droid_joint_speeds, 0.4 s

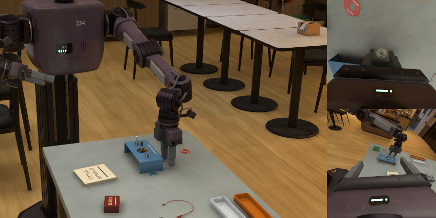R joints 79 81 -71 105 -43 54 -140, 489 -209 1097, 13 93 -34, 94 0 34, 110. L joints 74 -2 -11 10 -55 -79 -33, 687 131 840, 0 1 -100, 100 -4 0, 44. Torso joints 680. Camera 2121 -649 1606, -83 44 -34, 46 89 2

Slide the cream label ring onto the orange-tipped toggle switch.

[0.01, 0.00, 0.00, 0.00, -0.01, 0.00, 0.00, 0.00, -0.11, 0.00, 0.06, 0.14, 0.10, -0.08, -0.10, 0.60, -0.004]
